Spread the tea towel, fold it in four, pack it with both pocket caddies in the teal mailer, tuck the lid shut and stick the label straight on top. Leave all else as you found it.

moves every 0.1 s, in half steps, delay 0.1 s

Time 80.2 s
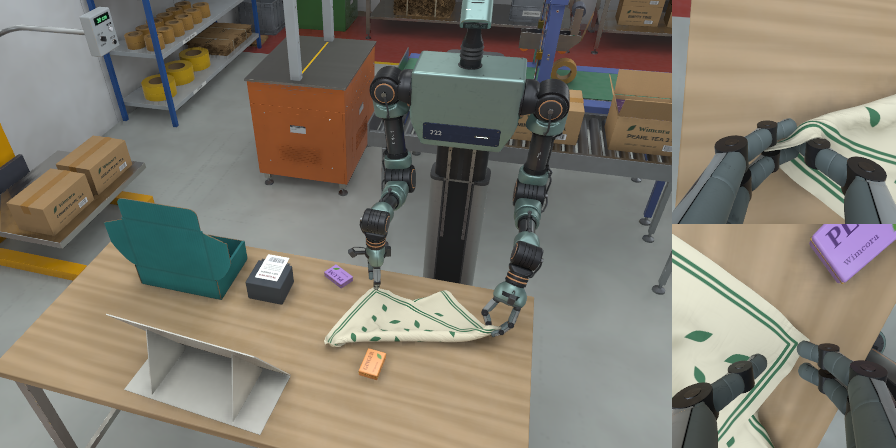C538 R522812567500600500496500600036t500472646i512525647m488524647e547767642 L605815514465583456411485543000t500515644i512503646m488507644e648768617

hold
Ri500503499
Ri500501499m500501500
hold
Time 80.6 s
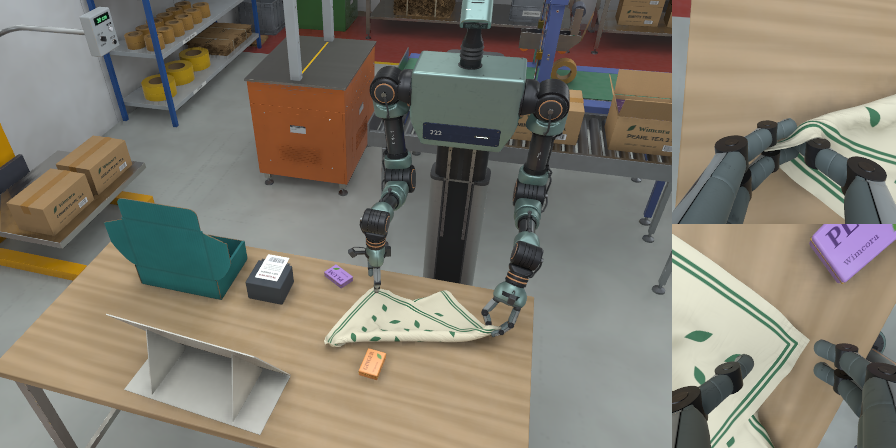C538 R522812567500600500496500600056t500463646i512536646m488536647e547767642 L605815514465583456411485543000t500515644i512503646m488507644e648768617

hold
R499500502
R501508504
R504518508
R504522508500498500500
R502520507
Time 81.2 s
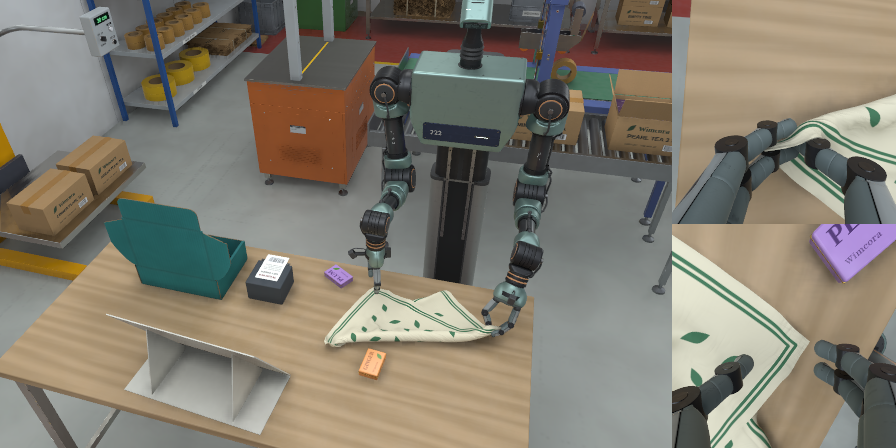C538 R523815568500600500496500600056t500463646i512536646m488536647e547767643 L605815514465583456411485543000t500515644i512503646m488507644e648768617

R501518504
R501516503
R499514502
R499514502
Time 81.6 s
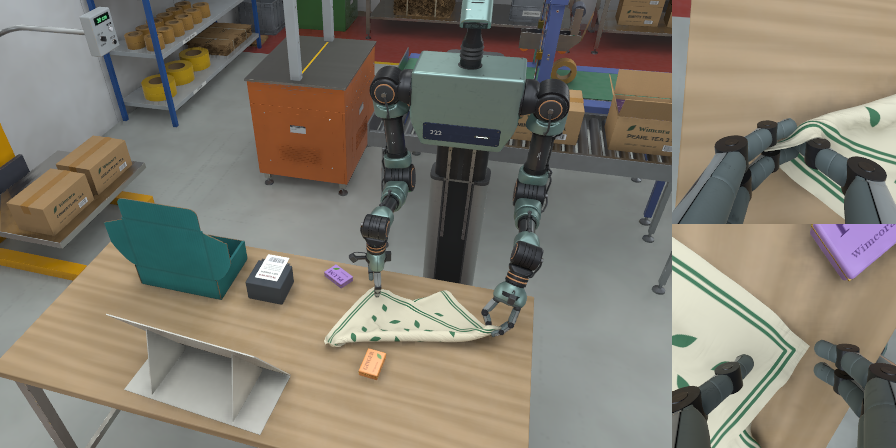C538 R523819568500600500495500600056t500463646i512536646m488536647e547767644 L605815514465583456411485543000t500515644i512503646m488507644e648768617

R501516503
R502516501
R500514500
R499514502
